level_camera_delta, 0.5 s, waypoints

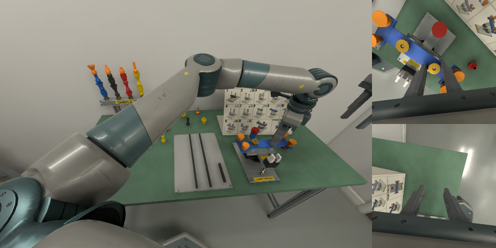R 667 337 388, 0 100 0, 8 0 -100, 50. L 383 427 365, 0 100 0, 64 0 77, 37. Base. Head 26 42. Camera 578, 0 67 74, 100 0 0

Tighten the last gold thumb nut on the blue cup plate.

R500500500 L501500501500462500463 B500500500
